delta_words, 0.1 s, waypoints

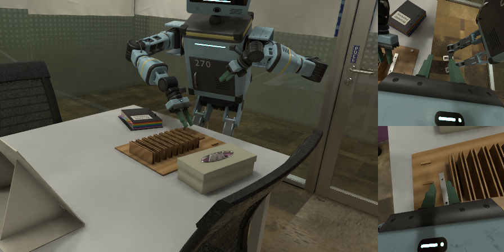R 32 496 1390, 50 73 -48, -67 -2 -74, 26. L 194 315 1558, -52 71 47, 68 1 74, 39. Base. Camera 576, 2 34 94, 100 -7 0

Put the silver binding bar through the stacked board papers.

R down 30 L left 1 B501500500
